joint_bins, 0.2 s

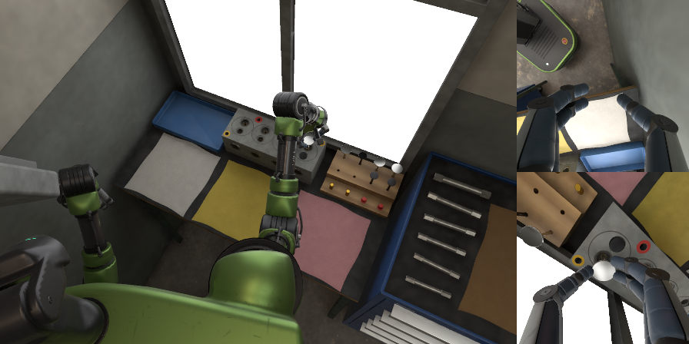R joints 12 27 96 -34 -100 -129, 607 -386 152, 1 3 -100, -26 97 2, 25, tips 0 -22 145, 12 19 146, -12 21 146. L joints 0 4 132 -25 -102 -153, 469 268 164, 0 0 -100, 76 64 0, 40, tips 0 29 146, 12 -28 147, -12 -28 147. Torso joints 598. Base. Camera -28 -263 1247, 44 4 -90, -6 -100 -7

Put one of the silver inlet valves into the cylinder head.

128 127 127 128 130 129 20 128 128 128 128 128 128 128 128 128 128 128 128 128 128 128 81 128 128 128 128 128 128 128 128 128 128 128 128 128
